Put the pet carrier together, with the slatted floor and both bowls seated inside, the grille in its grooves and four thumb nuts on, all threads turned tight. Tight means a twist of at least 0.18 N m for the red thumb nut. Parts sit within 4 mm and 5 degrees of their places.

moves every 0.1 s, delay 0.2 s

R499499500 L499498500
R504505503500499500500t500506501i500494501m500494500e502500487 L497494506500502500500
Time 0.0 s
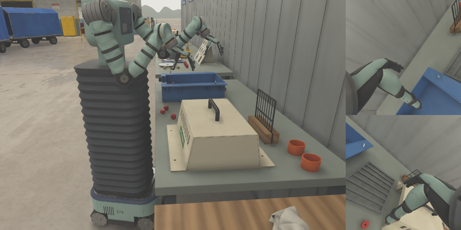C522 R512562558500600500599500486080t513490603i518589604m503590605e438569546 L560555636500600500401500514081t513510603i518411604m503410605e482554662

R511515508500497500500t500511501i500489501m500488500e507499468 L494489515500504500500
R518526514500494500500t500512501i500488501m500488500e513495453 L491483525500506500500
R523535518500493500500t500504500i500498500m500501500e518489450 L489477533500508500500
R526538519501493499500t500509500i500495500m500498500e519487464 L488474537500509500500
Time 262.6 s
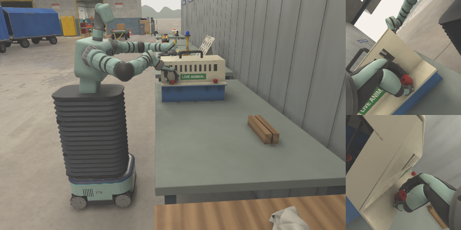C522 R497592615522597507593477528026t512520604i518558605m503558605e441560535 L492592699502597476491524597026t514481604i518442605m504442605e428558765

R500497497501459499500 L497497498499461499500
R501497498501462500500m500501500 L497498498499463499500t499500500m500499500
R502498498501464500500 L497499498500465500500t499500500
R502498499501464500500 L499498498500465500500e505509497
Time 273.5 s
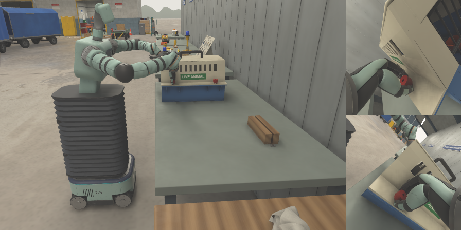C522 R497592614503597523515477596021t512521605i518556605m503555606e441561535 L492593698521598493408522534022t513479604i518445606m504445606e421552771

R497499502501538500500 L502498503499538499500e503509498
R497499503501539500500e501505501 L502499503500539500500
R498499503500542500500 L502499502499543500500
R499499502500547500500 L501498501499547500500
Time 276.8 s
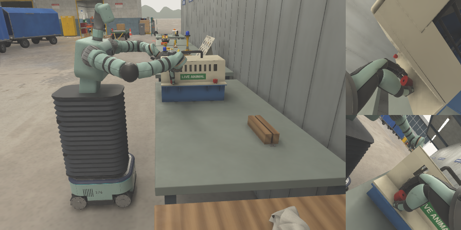C522 R497592614496597524482476595026t512520605i518558605m504559605e446562541 L492592699524597499403524502026t513481605i518443606m503443606e426556767

R498498501500502500500m500495500 L499499501500501500500t501490498i500505498m500502498
R498499500500508500500t501506499i500496499m499500500 L498500501500508500500t501484496i500508497m500503498
R498499500499526500500t502512498i499492498m500499499 L498500501500527501500t501483496i499510497m500504498
R498499501499541500500t502512498 L498500502501542501500
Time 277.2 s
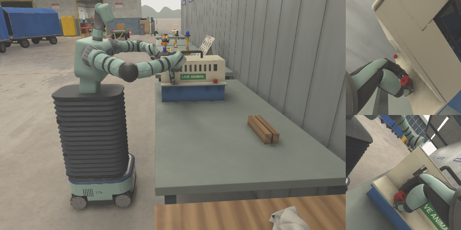C522 R497592615496597524483476596025t512518604i518557606m504556605e446562540 L492592699524597499403524503024t513481605i518445606m503445606e426555767

R497498501500543500500m500497498 L499499503500544500500m501505499
R497498501500541500500t502511498i500492498 L500499503499541500500t500487496i500511496m501506498
R497499501500540500500t502512497m500495498 L502499503499539499500t500488497i500512496m501507498e502508499
R497499502501539500500t502513497i499490497e499500499 L502499503499540499500
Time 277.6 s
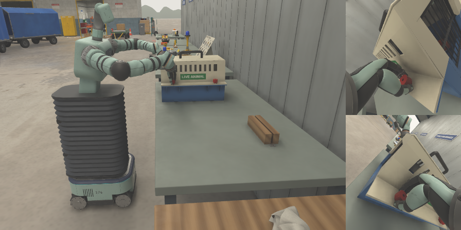C522 R496592615508597521533478592022t512521604i518555605m503557605e437557531 L491593699518598489417522552021t514478604i518444606m503444605e417551773

R498499502501541499500t503513497i499489497m501493498e508517508 L502499502499543500500
R499498502500546499500 L502499501499546500500t497487497
R499497502500542499500t504511497 L501499501499541500500
R500497501500523498500i499488496m500491497 L500499501499523499500
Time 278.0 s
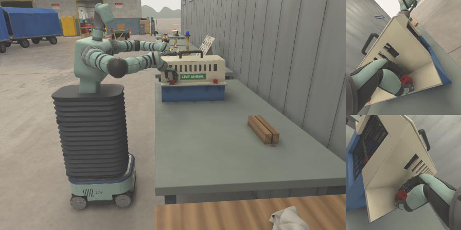C522 R496592615518597513580478556021t511523604i518556605m503558605e436555530 L492592699508597479463522590020t516478604i519444605m503445605e421556770

hold
Ri499491497m500494498 L499498500
Ri499490497
R499498500500500500500t502513497
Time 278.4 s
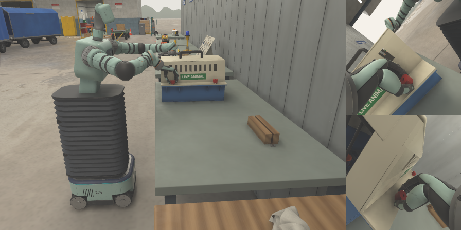C522 R497592615523597506595476522021t512522604i519555605m504557605e442559536 L492592699500597476499524597021t515478604i519444605m503445605e429560764

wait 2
Lt496487496
Rt502509498i499493498m500495498 Lt497491498i499508498m500504499
R498498500t501503500i500498500m500499500 L499499500500500500500t499497500i500502500m500501500
R498498500500498500500t500499500i500501500m500501500 L500499500500498500500t500501500i500499500m500499500
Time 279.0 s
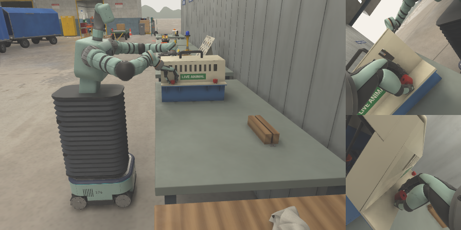C522 R497592615523597506595477522021t512522604i518555605m504557605e442559536 L492592699500597476499524597021t515478604i519444605m503445605e429560764

R498498499500493500500t500499500i500501500m500501500 L499499500500493500500t500501500i500499500m500499500
R498498499500486500500t500498500i500502500m500502500 L499499500500486500500t500502500i500498500m500498500
R498499499500472500500t500497500i500502500m500502500 L498499500500472500500t500502500i500498500m500498500
R499499498500460501500t500497500i500502500m500503500 L497499500501460500500t500504500i500497500m500496500
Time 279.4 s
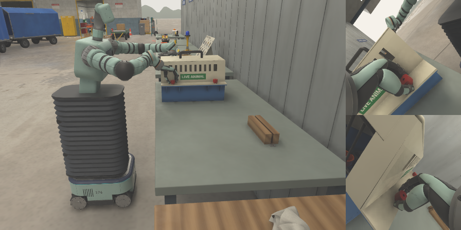C522 R496592615522597507593477527024t512521604i519557606m503559606e441559535 L492592699501597477494523597024t515480605i519442606m503444606e428560765

R499498497500458500500i500503500m500502500 L497498499500458499500t500502500
R501497497501461499500 L497497498499461499500
R502498498501462500500t501500500m500500499 L497498497499463500500
R502498499501462500500t501500500i499500499 L497499496499462500500t503498499e503507498
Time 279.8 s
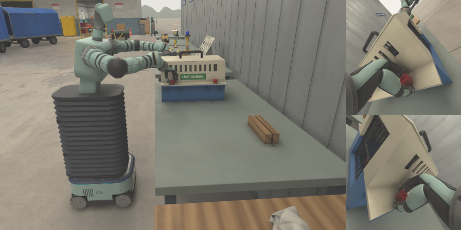C522 R496592615515598516568478571030t512518604i519560606m503562606e435554529 L492593700512598482445522581031t514484605i519439606m503440606e418553772

R501498499501460500500 L498499496500460500500t506496499e512518492
R500498500501457500500 L499498496500456500500t509495500
R499497500502462500500 L500496495499460499500t511494500
R498499500501478500500 L499496495499478498500t514493500
